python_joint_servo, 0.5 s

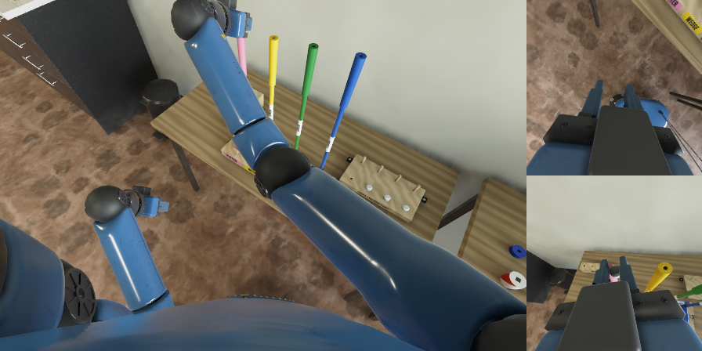R joints -40 62 60 -48 -79 45, 751 135 519, 86 -23 -46, -26 -97 0, 21. L joints 33 -13 134 13 -99 -28, 378 350 188, 41 0 -91, 0 -100 0, 40. Torso joints 641. Base. Camera 99 8 872, 52 6 -85, 11 -99 0
right.servo_j([-0.697, 1.079, 1.050, -0.832, -1.385, 0.783])
right.gripper.move(0.021)
left.servo_j([0.573, -0.230, 2.330, 0.225, -1.734, -0.494])
left.gripper.move(0.040)
torso.move(0.641)
base.move(0.000, 0.000, 0.000)

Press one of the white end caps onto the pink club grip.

right.servo_j([-0.686, 1.188, 0.807, -0.845, -1.291, 0.882])
right.gripper.move(0.000)
left.servo_j([0.574, -0.230, 2.330, 0.226, -1.735, -0.494])
